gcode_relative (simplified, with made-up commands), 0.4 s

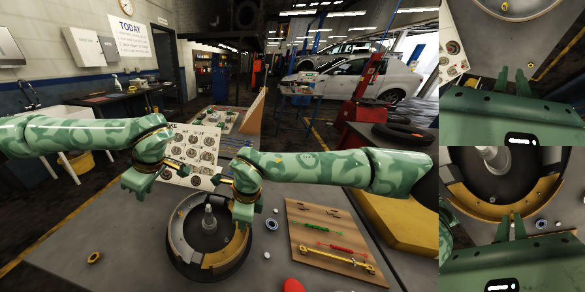R 420 22 980, 0 0 -100, 100 -1 0, 11. L 381 299 1070, 0 37 -93, -100 1 0, 18. Base. Head 14 31. Camera 155 22 1394, 83 21 -51, 25 -97 0

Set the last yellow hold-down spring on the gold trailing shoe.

T1 G91 G1 X-0.2 Y-0.1 Z-22.9 A0.0 B0.0 C0.0 S6.3
